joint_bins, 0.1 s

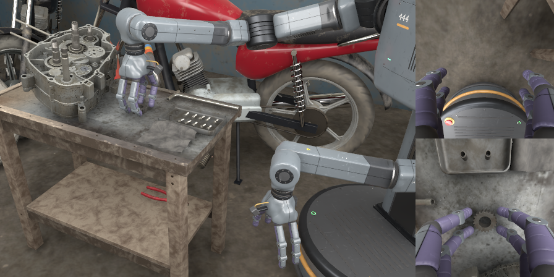R joints 62 38 -48 66 60 -101 -28, 765 -406 681, 0 0 -100, 71 70 0, 50, tips 22 -34 176, 22 35 176, -22 34 176, -22 -34 176. L joints -6 -6 -33 95 -8 -93 123, 452 5 375, 0 0 -100, 0 -100 0, 151, tips 22 88 176, 22 -88 176, -22 -88 176, -22 88 176. Torso joints 387. Camera 943 741 1248, -29 -80 -52, -94 33 2

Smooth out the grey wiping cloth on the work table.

128 128 128 128 128 128 128 74 128 131 128 128 124 128 128 125 128 128 132 128 128 128 128 128 128 128 128 255 128 128 128 128 128 128 128 128 128 128 128 128 128
